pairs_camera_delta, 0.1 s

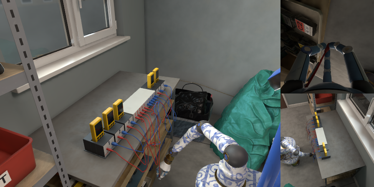R 153 663 1564, -39 88 28, 73 48 -49, 10, tips 0 -12 147, 12 7 148, -11 6 148. Base. Camera 1501, -4 -88 -47

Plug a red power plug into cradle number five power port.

grip=-4 thumb thumb_x=+0 thumb_y=+21 thumb_z=-14 index index_x=-28 index_y=-16 index_z=-22 middle middle_x=+28 middle_y=-16 middle_z=-23
